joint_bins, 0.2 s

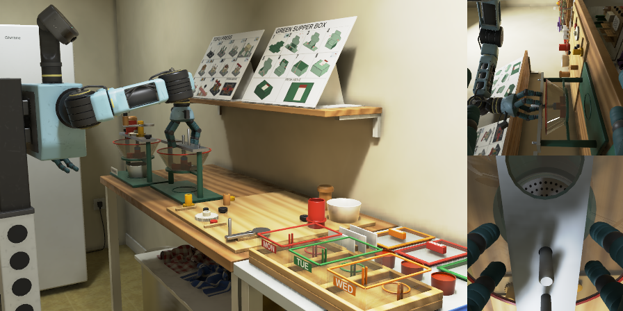R joints 104 21 -96 85 -78 90 -110, 495 -48 194, 1 -1 -100, 99 -11 1, 70, tips 19 -43 131, 19 43 131, -19 43 131, -19 -43 131. L joints 71 129 -129 130 -13 76 39, 164 236 155, 21 -98 3, 3 -3 -100, 112, tips 19 66 131, 19 -66 131, -19 -66 131, -19 66 131. Torso joints 719. Base. Camera -420 -1678 448, 57 81 -16, 82 -57 -1

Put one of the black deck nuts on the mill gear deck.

135 126 133 123 134 137 126 161 128 128 128 128 128 128 128 128 128 128 128 128 128 128 128 128 128 128 128 255 128 128 128 128 128 128 128 128 128 128 128 128 128 128 128 128
